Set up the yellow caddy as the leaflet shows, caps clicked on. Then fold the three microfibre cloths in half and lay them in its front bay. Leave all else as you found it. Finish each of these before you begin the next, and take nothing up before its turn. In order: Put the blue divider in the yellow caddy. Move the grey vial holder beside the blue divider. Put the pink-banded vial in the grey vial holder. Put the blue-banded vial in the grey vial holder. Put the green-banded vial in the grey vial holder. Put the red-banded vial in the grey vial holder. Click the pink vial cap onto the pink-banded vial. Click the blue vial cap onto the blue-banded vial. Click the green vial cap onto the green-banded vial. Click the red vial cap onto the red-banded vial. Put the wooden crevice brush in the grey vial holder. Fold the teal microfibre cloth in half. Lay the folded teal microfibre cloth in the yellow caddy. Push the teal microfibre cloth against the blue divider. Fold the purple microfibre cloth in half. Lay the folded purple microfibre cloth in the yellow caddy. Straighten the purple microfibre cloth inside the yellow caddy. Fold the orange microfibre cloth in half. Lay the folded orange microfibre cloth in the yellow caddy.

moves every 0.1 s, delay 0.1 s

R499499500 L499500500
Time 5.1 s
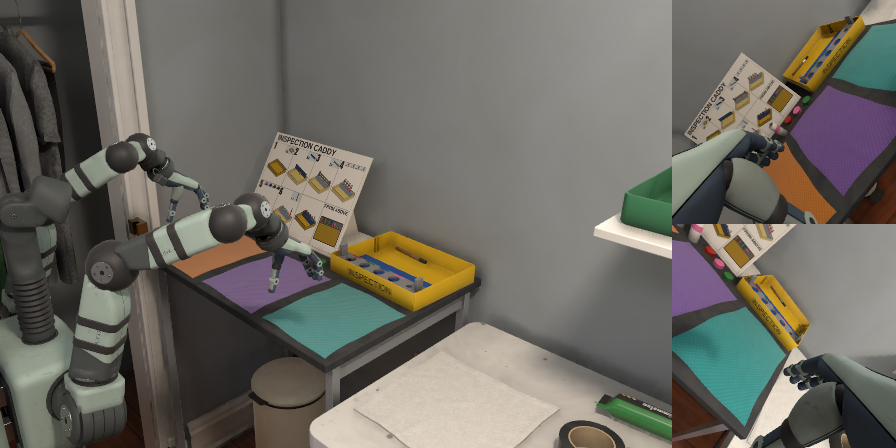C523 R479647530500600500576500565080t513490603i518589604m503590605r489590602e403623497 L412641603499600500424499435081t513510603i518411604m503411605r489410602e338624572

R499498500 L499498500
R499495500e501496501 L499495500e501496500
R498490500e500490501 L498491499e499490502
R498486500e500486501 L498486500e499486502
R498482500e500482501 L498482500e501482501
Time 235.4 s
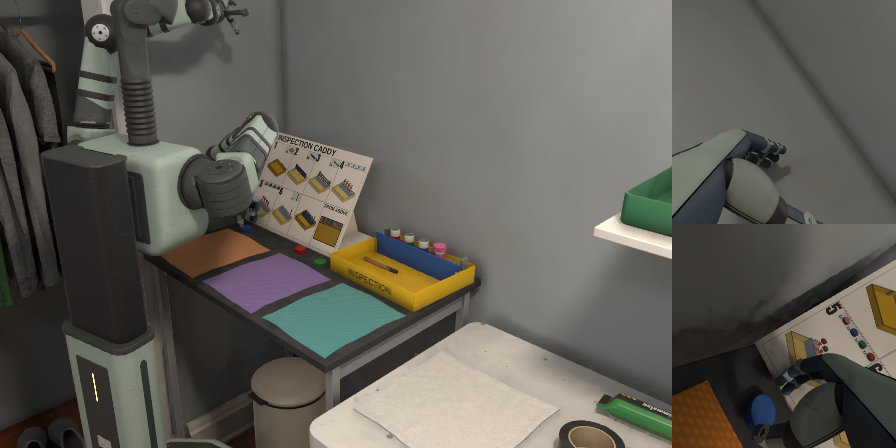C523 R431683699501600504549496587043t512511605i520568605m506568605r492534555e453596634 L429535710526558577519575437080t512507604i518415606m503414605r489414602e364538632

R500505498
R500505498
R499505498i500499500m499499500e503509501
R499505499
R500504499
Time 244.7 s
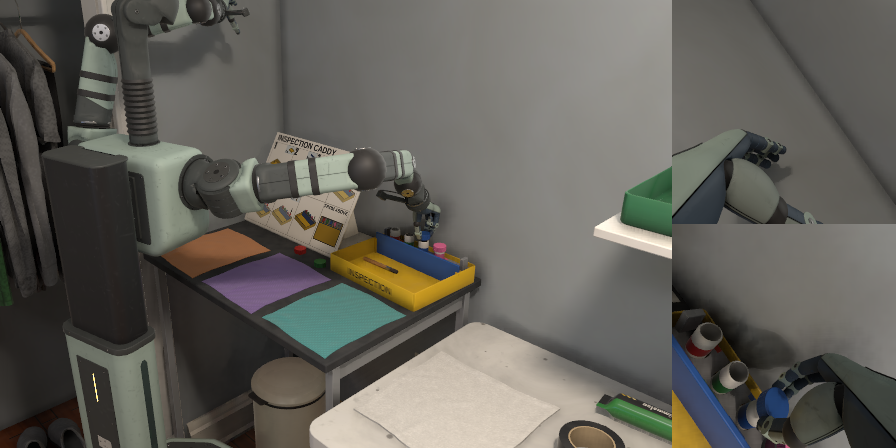C523 R560666636502600504566495575026t513519604i520558605m505558605r492536547e515597555 L430535709526558577519575437080t512507604i518415606m503414605r489414602e363538632

R499501499499500501500
R499501499i498487496
R499501499
R498501499
R498501499
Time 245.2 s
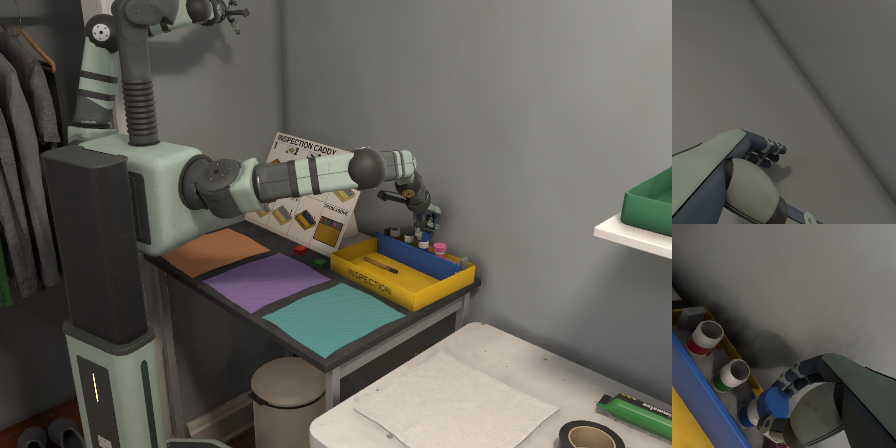C523 R560666636501600503566497575025t512520604i520558605m505558605r492536547e515597556 L430535709526558577519575437080t512507604i518415606m503414605r489414602e364538632

R499501500
R499502500
hold
R498501500t503525491
R498501499
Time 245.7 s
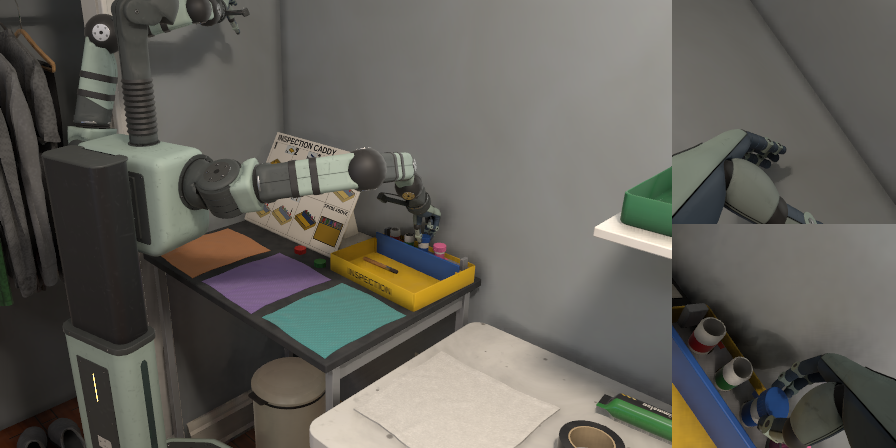C523 R560668636501600503566497575025t512520604i521558605m505558605r492536547e515597556 L430535709526558577519575437080t512507604i518415606m503414605r489414602e363538632

R498501499
R499501499
R499501500
R498501500
R498501500
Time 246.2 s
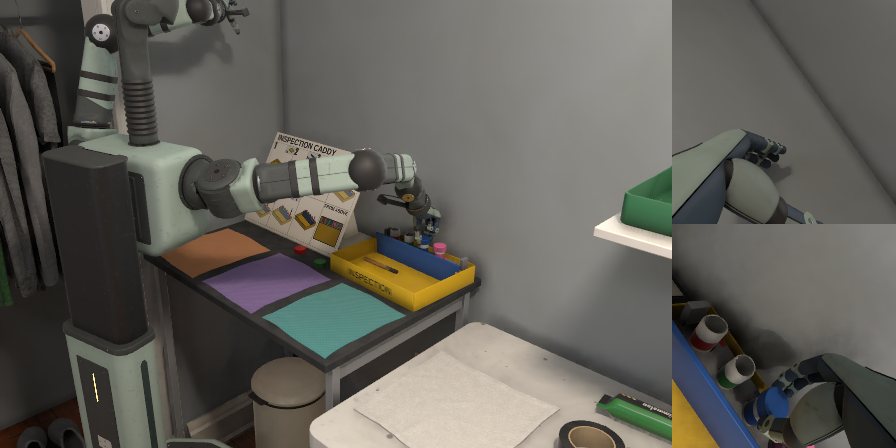C523 R560669636501600503566497575025t513520604i521558605m505558605r492536547e515598556 L430535709526558577519575437080t512507604i518415606m503414605r489414602e363538632

R499501499
R499501499
R498502499
hold
R499503500
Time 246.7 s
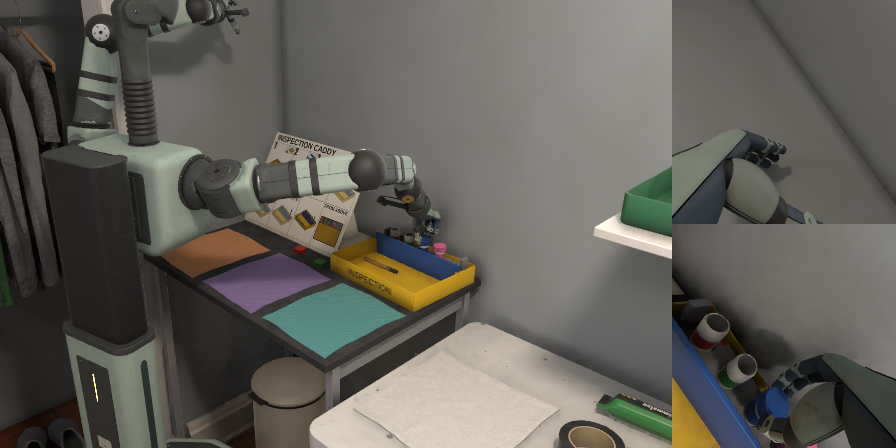C523 R560670636502600504566496575025t513520604i521558605m505558605r492536547e515598556 L430534709526558577519575437080t512507604i518415606m503414605r489414602e363538632

R499504500
R498505499
hold
R499506498t503527491i498486496
R499507498
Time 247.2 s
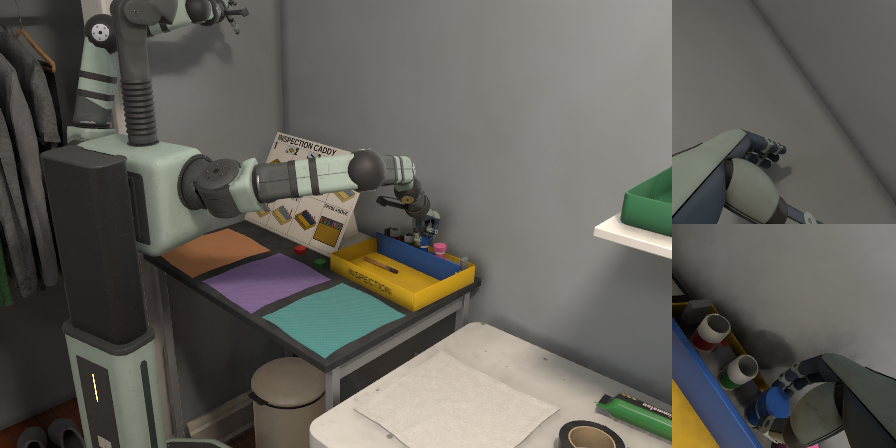C523 R560670636502600504566496575025t513520604i520558605m505557605r492536547e515598557 L429534709526558577519575437080t512507604i518415606m503414605r489414602e364538632

R498508498
R498508498
hold
R499509498
hold
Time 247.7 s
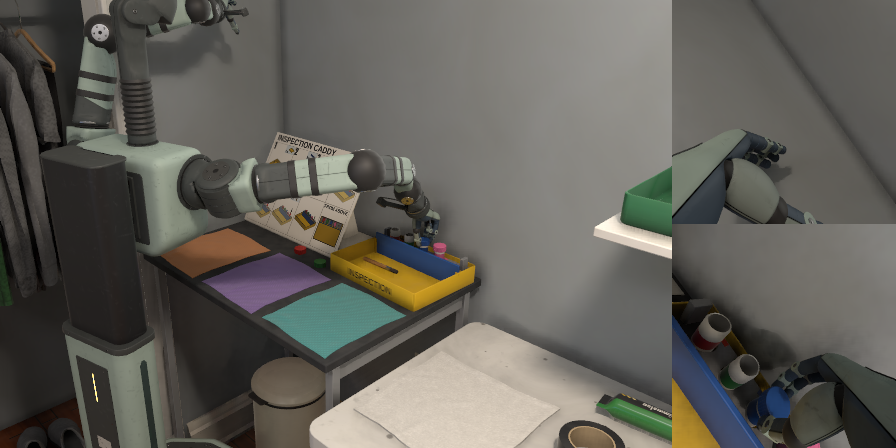C523 R560671636502600504566495575025t513520604i521558605m505557604r492536547e515599557 L429534709526558577519575437080t512507604i518415606m503414605r489414602e364539632

hold
R498504498
R498500499
R498500500
hold
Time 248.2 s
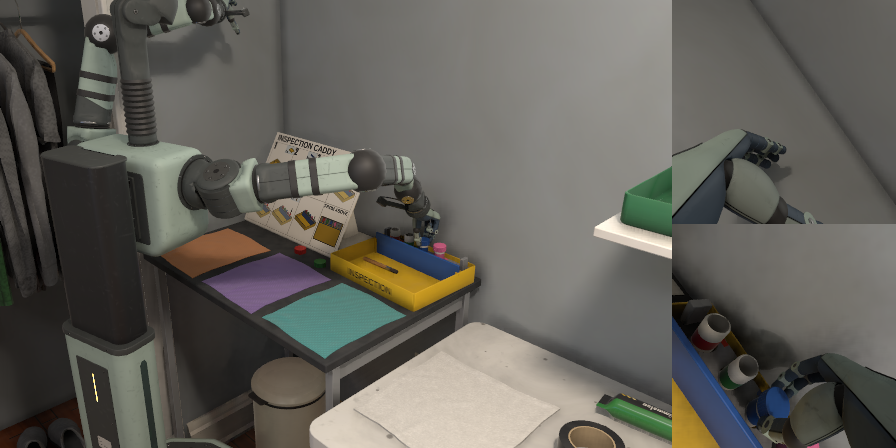C523 R560670637502600504566496575025t513520604i521557605m505557604r492536547e515598557 L430535709526558577519575437080t512507604i518415606m503414605r489414602e364539632

R498500499499500500500
hold
R498501499
Rt502521494i498490497m500491497
Rt501507498i499496499m500497499
Rt500499500i500501500m500501500
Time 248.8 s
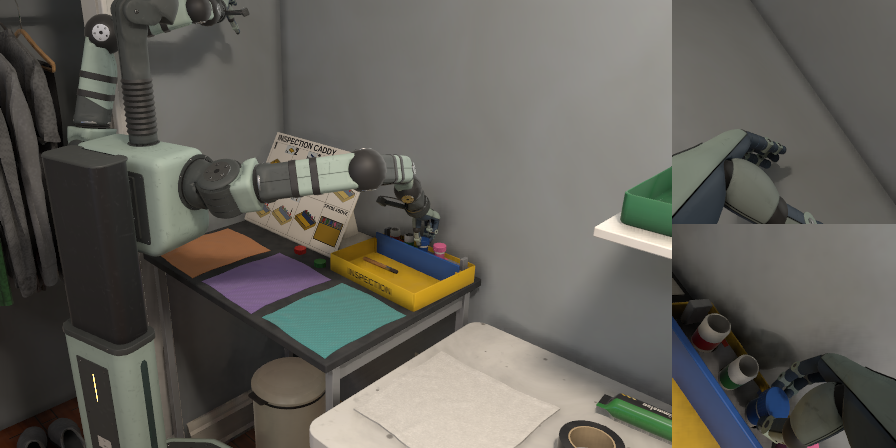C523 R559670637502600503566497575025t513519604i521558605m505557605r492536547e515598557 L430535709526558577519575437080t512507604i518415606m503414605r489414602e364539632

hold
Ri500501500m500501500
Rt501500500i500501500m500501500
Rt500498500i500503500m500503500
Rt500494500i500506500m500507500r500499502
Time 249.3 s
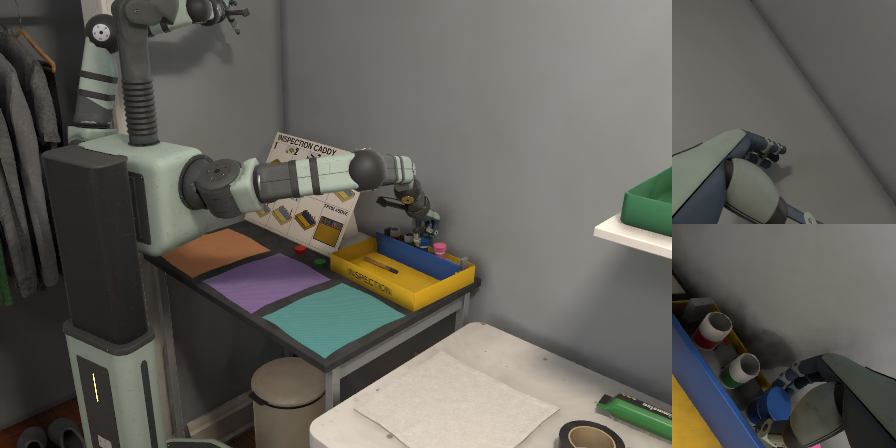C523 R559671636501600503566497575030t513517604i521560605m505559605r492536547e515598557 L430535709526558577519575437080t512507604i518415606m503414605r489414602e364539632

Rt500495500r500499504
Rt500498500i499503500m500503500r500499504
Rt500498500r500499505
Rr500499504
Rr500499504
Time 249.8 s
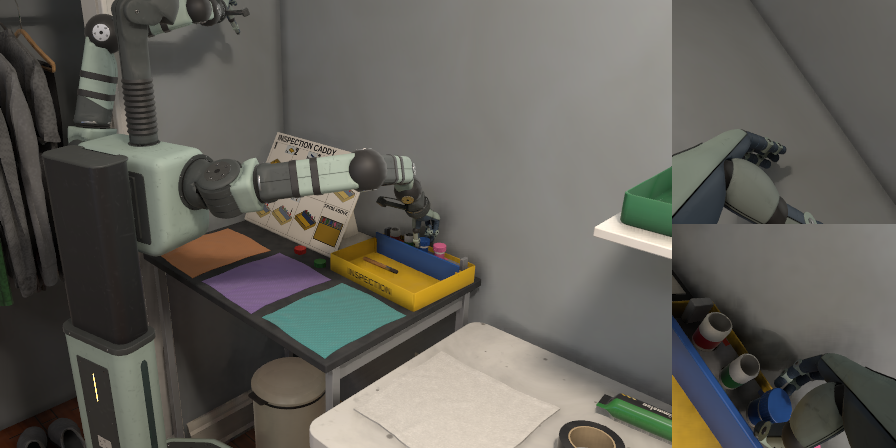C523 R559671636501600503566497575038t512514604i520565605m505565605r492534552e515598557 L430535709526558577519575437080t512507604i518415606m503414605r489414602e363538632

Rr500500502
hold
hold
R498494499t500498501
R496488499
R491482497
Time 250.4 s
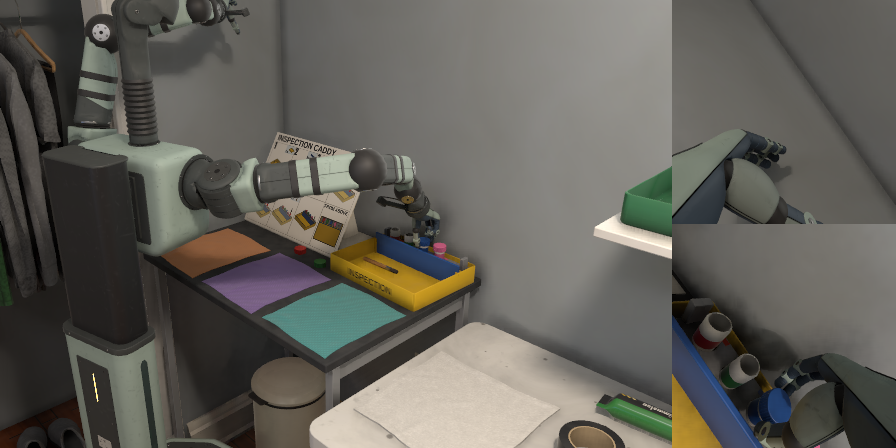C523 R559670636501600503566497575039t512513604i520565605m505565605r492534555e515598557 L430535709526558577519575437080t512507604i518415606m503414605r489414602e363538632

R485481495
R476483495500499500500t500501499
R468487495499498499500t500500499i500501500m500501500
R464492497499497499500
R463496499499497499500t500499500
